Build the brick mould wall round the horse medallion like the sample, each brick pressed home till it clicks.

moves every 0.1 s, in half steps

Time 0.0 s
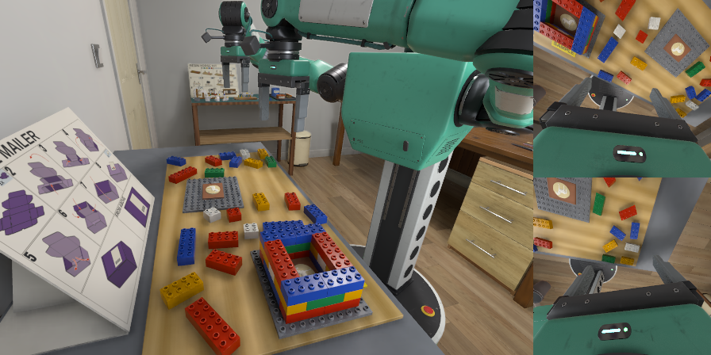C525 R474528489500600500442500581110e499502574 L509535395501600500441501581110e573492330

R502498499 L502498499
B501504499
B502514497
B505527493
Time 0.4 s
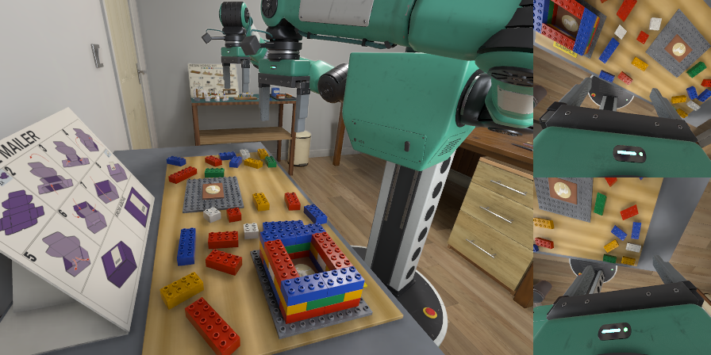C525 R475529488501600499442501582110e500502572 L509535394501600499442501581110e574492328

R508494494 B507540490
B510551487
B511558485
B511561485
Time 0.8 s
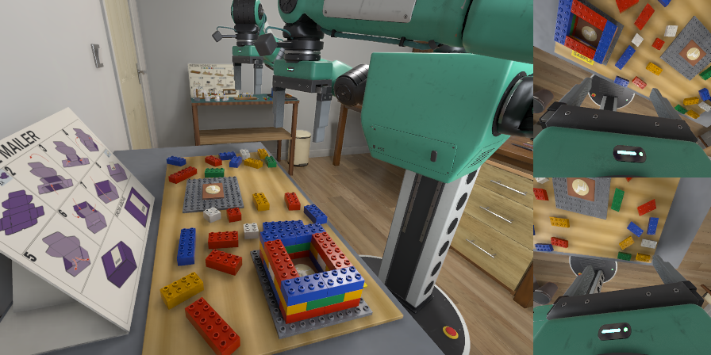C525 R487528472500600500445500584110e512502558 L517535376501600500445501584110e578492311

B511562485
B511558485
B510553486
B508544489
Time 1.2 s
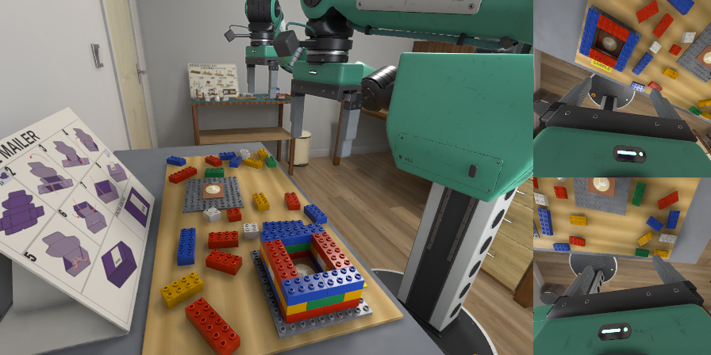C525 R498528455500600500449500586110e528502540 L524535358501600500449501586110e581492291

B506532492
L503498505 B503518496
hold
hold
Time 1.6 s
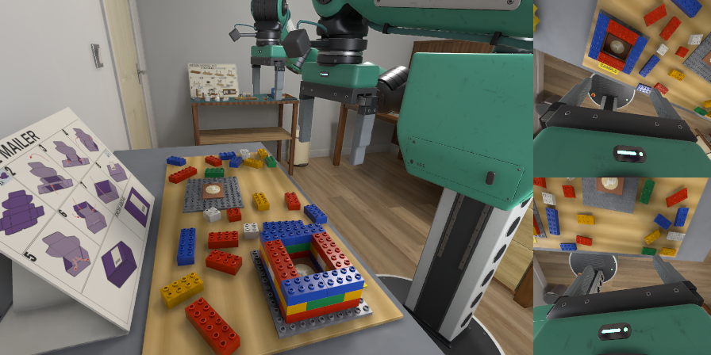C525 R501528450500600500450500587110e533502533 L526535354501600500450501586110e583492283

hold
hold
hold
hold
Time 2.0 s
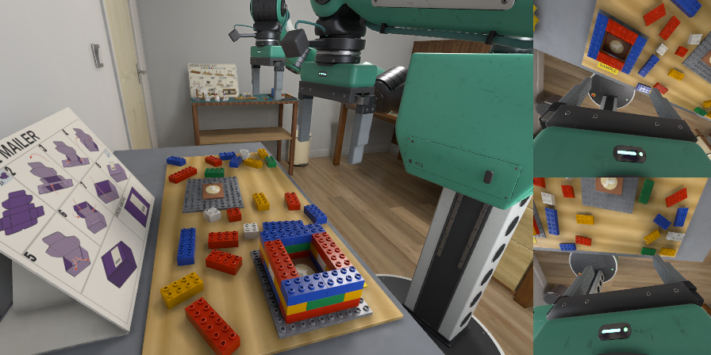C525 R500528451500600500450501587110e533502533 L526535354501600500450501586110e583492283

hold
hold
hold
hold
